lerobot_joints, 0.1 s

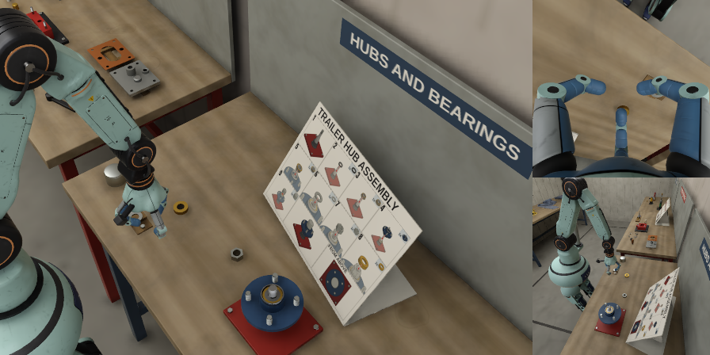R joints -1 17 139 -3 19 -84, 314 1 86, 0 -2 -100, 4 100 -2, 47, tips 0 -32 133, 27 16 132, -27 16 132. Torso joints 309. Base. Camera 1 -876 1242, 40 54 -75, 80 -60 -1
{"j1.pos": -1.0, "j2.pos": 16.7, "j3.pos": 138.6, "j4.pos": -3.0, "j5.pos": 19.3, "j6.pos": -84.0, "grip.pos": 33, "thumb_x.pos": 0.0, "thumb_y.pos": -31.6, "thumb_z.pos": 132.7, "index_x.pos": 27.1, "index_y.pos": 15.9, "index_z.pos": 132.4, "middle_x.pos": -27.1, "middle_y.pos": 15.7, "middle_z.pos": 132.4, "t1.pos": 309.4, "forward.pos": 0.0, "left.pos": 0.0, "turn_left.pos": 0.0}

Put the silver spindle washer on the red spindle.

{"j1.pos": -9.4, "j2.pos": 20.2, "j3.pos": 138.0, "j4.pos": -4.3, "j5.pos": 16.5, "j6.pos": -74.2, "grip.pos": 33, "thumb_x.pos": 0.0, "thumb_y.pos": -32.2, "thumb_z.pos": 133.4, "index_x.pos": 27.3, "index_y.pos": 16.1, "index_z.pos": 132.5, "middle_x.pos": -27.3, "middle_y.pos": 15.9, "middle_z.pos": 132.5, "t1.pos": 309.4, "forward.pos": 0.0, "left.pos": 0.0, "turn_left.pos": 0.0}
